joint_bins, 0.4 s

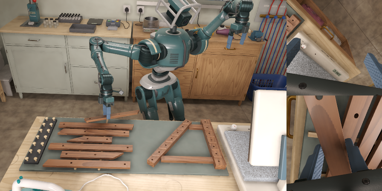R joints 80 136 -98 123 81 -58 86, 169 -577 71, 25 -16 -96, 96 -10 27, 37. L joints 152 19 -122 75 -35 102 -135, 414 117 451, 1 0 -100, 0 100 0, 110. Torso joints 407. Base. Camera 1171 -1106 952, -66 51 -55, 59 81 5

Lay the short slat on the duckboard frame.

125 117 153 139 142 109 115 0 128 128 128 128 128 128 128 255 128 128 128 128
